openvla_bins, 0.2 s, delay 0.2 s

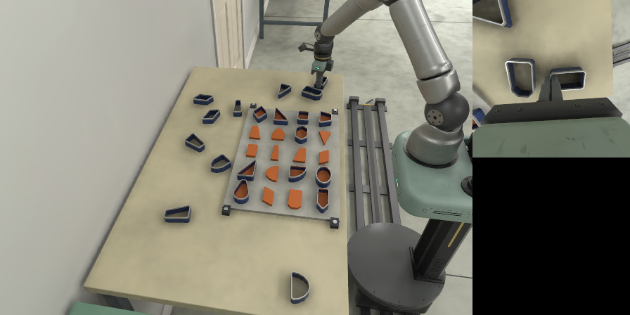R 344 -305 1583, 5 72 69, 45 -63 63, 1. Base. Camera 915, -5 -72 -69

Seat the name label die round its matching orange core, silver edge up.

123 120 112 128 127 127 1 128 128 128
